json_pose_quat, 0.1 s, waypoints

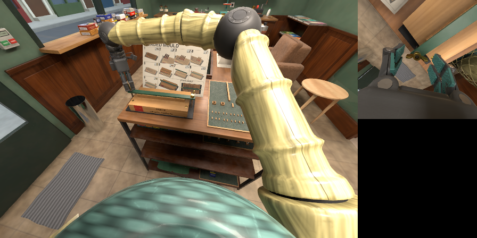R 674 365 127, 0 0 -100, -83 -56 0, 68. Camera 129 10 491, 66 9 -74, 13 -99 0
{"arm": {"position": [0.674, 0.365, 0.127], "rotation": [0.001, -0.882, 0.471, 0.000], "gripper": 0.068}}

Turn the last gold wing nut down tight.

{"arm": {"rotation": [0.002, -0.965, 0.261, 0.000], "gripper": 0.028}}
